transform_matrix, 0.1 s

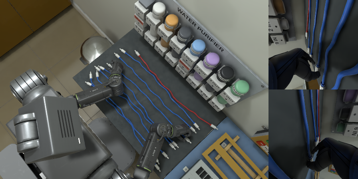R 440 -295 11, 0 -74 -67, 100 0 0, 14, tips 13 20 104, 13 58 105, 5 36 63, -8 34 56, -18 33 50. L 407 252 19, -11 73 -67, -99 -15 1, 14, tips 13 -21 105, 13 -58 105, 5 -37 63, -8 -34 56, -18 -33 50. Base. Camera 183 -177 1286, 17 19 -97, 74 -67 0
right matrix: 0.002 1.000 0.001 0.440 0.668 0.000 -0.745 -0.295 -0.745 0.002 -0.668 0.011; gripper: 0.014; thumb: 0.013 0.020 0.104; index: 0.013 0.058 0.105; middle: 0.005 0.036 0.063; ring: -0.008 0.034 0.056; little: -0.018 0.033 0.050
left matrix: 0.095 -0.989 -0.115 0.407 -0.664 -0.149 0.733 0.252 -0.742 0.007 -0.670 0.019; gripper: 0.014; thumb: 0.013 -0.021 0.105; index: 0.013 -0.058 0.105; middle: 0.005 -0.037 0.063; ring: -0.008 -0.034 0.056; little: -0.018 -0.033 0.050
base: 0.000 0.000 0.000

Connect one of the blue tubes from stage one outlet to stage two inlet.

right matrix: 0.002 1.000 0.001 0.440 0.668 0.000 -0.744 -0.295 -0.744 0.002 -0.668 0.011; little: -0.017 0.034 0.050
left matrix: 0.095 -0.989 -0.114 0.407 -0.665 -0.149 0.732 0.253 -0.741 0.007 -0.672 0.012; little: -0.018 -0.033 0.051
